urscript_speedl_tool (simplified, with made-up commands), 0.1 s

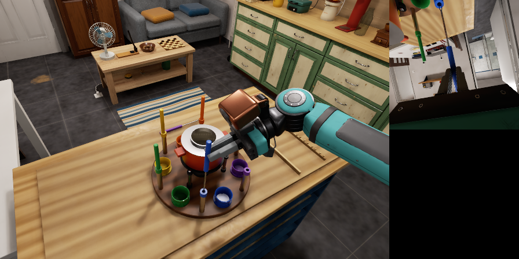R 53 427 377, -87 37 -31, 33 -1 -94, 12. Camera 726, 2 68 73, 100 -3 0

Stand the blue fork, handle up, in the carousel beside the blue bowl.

speedl(in_tool([0.111, -0.001, 0.045, 0.00, 0.00, 0.00]), a=5)
rq_move(255)
